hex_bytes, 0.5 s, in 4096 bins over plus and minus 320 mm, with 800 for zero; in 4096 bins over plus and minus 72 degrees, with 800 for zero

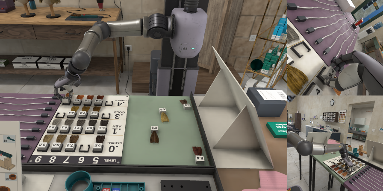R -335 532 726, 1 100 3, -100 1 0, 23, tips 12 21 104, 20 57 105, 5 57 105, -8 35 50. Base. Camera 1433, 1 58 82, 100 -1 0

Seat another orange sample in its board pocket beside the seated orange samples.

802800831800800800B658027D980680181380380181A803800800800800800800
